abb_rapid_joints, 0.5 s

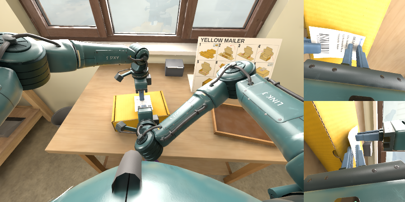R joints 82 13 -120 121 5 -104 30, 446 -26 858, 94 -1 -35, 35 0 94, 8. L joints 98 0 -115 61 -71 73 -33, 532 -22 849, 1 0 -100, 100 1 1, 12. Torso joints 328. Base. Head -8 46. Camera 107 -11 1257, 69 -10 -72, -14 -99 0
T_ROB_R: MoveAbsJ [82.1,12.8,-119.7,120.8,5.4,-104.0,30.1], vmax, fine, tool0;
T_ROB_R: g_MoveTo 8.2;
T_ROB_L: MoveAbsJ [98.0,-0.3,-114.5,61.1,-70.6,72.8,-32.8], vmax, fine, tool0;
T_ROB_L: g_MoveTo 11.7;
Set_torso [328.2];
Set_base [0.0,0.0,0.0];
Set_head [-8.0,46.1];

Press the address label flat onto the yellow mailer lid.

T_ROB_R: MoveAbsJ [97.4,35.2,-126.8,138.4,9.4,-73.9,15.7], vmax, fine, tool0;
T_ROB_R: g_MoveTo 21.3;
T_ROB_L: MoveAbsJ [101.1,2.7,-114.4,70.8,-70.6,71.9,-27.1], vmax, fine, tool0;
T_ROB_L: g_MoveTo 12.2;
Set_torso [326.9];
